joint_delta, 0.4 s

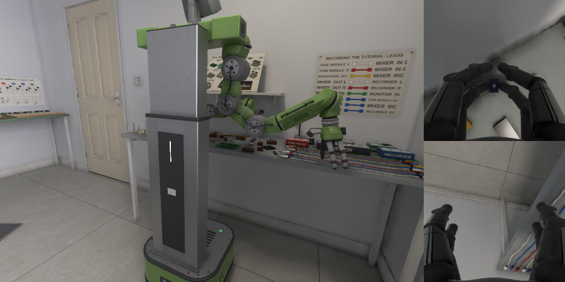R joints 92 -8 53 77 124 143 19, 64 -649 841, -1 -20 -98, 98 21 -5, 126, tips 18 -74 147, 18 74 147, -18 74 147, -18 -74 147. L joints -41 30 22 53 152 78 -103, 621 -242 831, 51 -33 -79, -54 -84 0, 7, tips 18 12 146, 18 -11 146, -18 -15 147, -18 15 147. Torso joints 629. Base. Camera -852 -524 1107, 88 41 -24, 43 -90 2

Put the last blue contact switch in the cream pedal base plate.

R500501499500500499501500i500500500m500500500r500500500 L495446520564498462518504t500501500i500498501m500504500r500497499 B500500500
